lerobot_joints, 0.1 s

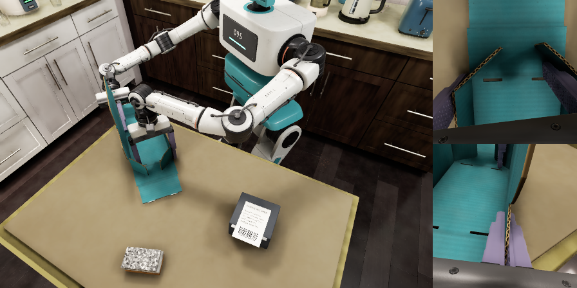R joints 51 33 -49 59 -64 67 -81, 597 -112 887, 15 88 -46, 99 -17 0, 2. L joints 75 13 -77 71 66 -100 142, 543 97 876, 5 16 -99, 100 -6 4, 114. Torso joints 364. Base. Camera 675 717 1632, -35 -57 -75, -85 52 0
{"right_j1.pos": 51.3, "right_j2.pos": 33.3, "right_j3.pos": -48.6, "right_j4.pos": 59.0, "right_j5.pos": -64.0, "right_j6.pos": 67.3, "right_j7.pos": -80.6, "right_grip.pos": 2, "left_j1.pos": 75.2, "left_j2.pos": 12.9, "left_j3.pos": -76.8, "left_j4.pos": 70.8, "left_j5.pos": 65.6, "left_j6.pos": -100.5, "left_j7.pos": 141.6, "left_grip.pos": 89, "t1.pos": 363.7, "forward.pos": 0.0, "left.pos": 0.0, "turn_left.pos": 0.0}

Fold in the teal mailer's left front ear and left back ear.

{"right_j1.pos": 52.6, "right_j2.pos": 32.9, "right_j3.pos": -50.1, "right_j4.pos": 58.5, "right_j5.pos": -65.8, "right_j6.pos": 68.1, "right_j7.pos": -79.8, "right_grip.pos": 1, "left_j1.pos": 74.9, "left_j2.pos": 11.7, "left_j3.pos": -76.8, "left_j4.pos": 70.5, "left_j5.pos": 65.3, "left_j6.pos": -100.6, "left_j7.pos": 142.5, "left_grip.pos": 89, "t1.pos": 363.3, "forward.pos": -0.1, "left.pos": 0.1, "turn_left.pos": 0.0}
